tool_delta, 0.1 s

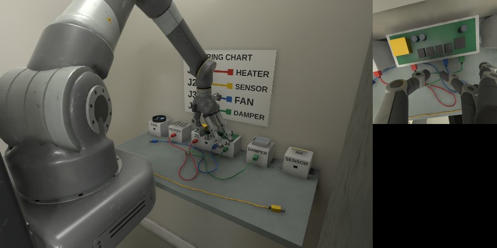R 75 366 855, 5 100 8, 65 3 -76, 21, tips 0 -23 175, 30 109 169, 0 21 177, -30 108 170. Base. Camera 467, -1 35 94, 100 2 0

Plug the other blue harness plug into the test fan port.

R481448492498495507501t500499500i500514489m500501501r500512491 B500500500
